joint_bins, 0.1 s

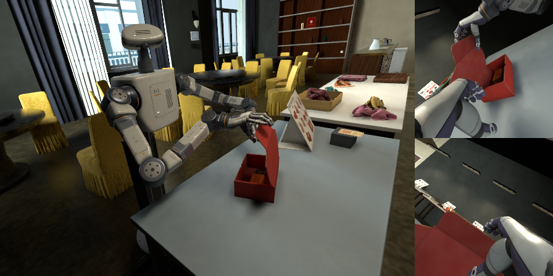R joints 43 18 -60 113 -28 -68 64, 616 11 260, 78 11 -62, 61 9 79, 91, tips 15 -6 124, 21 100 125, 4 100 125, -13 101 121, -28 99 105. L joints 20 61 -29 107 98 -44 -44, 516 236 116, 20 -29 -94, -51 79 -35, 62, tips 15 -8 125, 21 -85 125, 4 -85 125, -13 -86 122, -28 -88 109. Torso joints 694. Base. Camera 830 -784 597, -47 79 -40, 87 48 -8

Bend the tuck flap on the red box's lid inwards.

133 126 131 128 134 126 123 242 128 128 128 128 128 128 128 128 128 128 128 128 128 128 128 129 121 126 120 132 121 114 163 128 128 128 128 128 128 128 128 128 128 128 128 128 128 128 128 128 128 128
